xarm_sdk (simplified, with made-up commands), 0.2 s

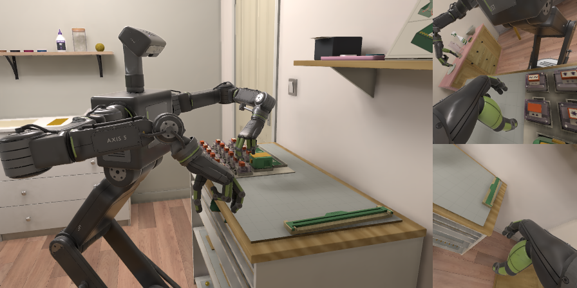R 422 -358 1000, 0 -1 -100, 94 35 0, 67, tips 14 6 125, 24 88 126, 7 88 125, -10 41 66, -21 39 59. L 380 204 971, 2 4 -100, 43 90 5, 68, tips 15 -6 125, 24 -88 126, 6 -88 126, -10 -40 66, -21 -39 60. Base. Camera 637 -1065 1339, -28 93 -24, 96 29 -1
right.set_servo_cartesian([421.5, -358.0, 999.9, -179.9, 0.3, 110.2])
right.set_gripper_position(590)
right.move_thumb(14.4, 6.0, 124.5)
right.move_index(23.9, 87.6, 125.5)
right.move_middle(6.7, 87.7, 125.3)
right.move_ring(-10.2, 40.6, 65.8)
right.move_little(-21.3, 39.5, 59.2)
left.set_servo_cartesian([379.8, 203.9, 971.1, 177.3, -0.3, 154.3])
left.set_gripper_position(599)
left.move_thumb(14.9, -5.5, 124.7)
left.move_index(24.2, -88.3, 125.8)
left.move_middle(6.4, -88.1, 125.6)
left.move_ring(-9.9, -39.9, 65.7)
left.move_little(-21.1, -38.8, 60.0)
base.move(0.0, 0.0, 0.0)

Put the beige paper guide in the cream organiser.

right.set_servo_cartesian([421.7, -357.8, 1000.3, -180.0, 0.3, 110.2])
right.set_gripper_position(591)
right.move_thumb(14.5, 6.0, 124.6)
right.move_index(23.9, 87.4, 125.5)
right.move_middle(6.6, 87.6, 125.3)
right.move_ring(-10.3, 40.6, 65.2)
right.move_little(-20.9, 39.5, 59.4)
left.set_servo_cartesian([418.8, 183.8, 970.4, 176.9, 0.0, 163.7])
left.set_gripper_position(602)
left.move_thumb(14.7, -5.7, 124.7)
left.move_index(24.1, -89.0, 125.7)
left.move_middle(6.4, -88.0, 125.7)
left.move_ring(-9.9, -40.0, 65.9)
left.move_little(-20.8, -38.7, 59.9)
base.move(-0.1, 0.2, 0.0)
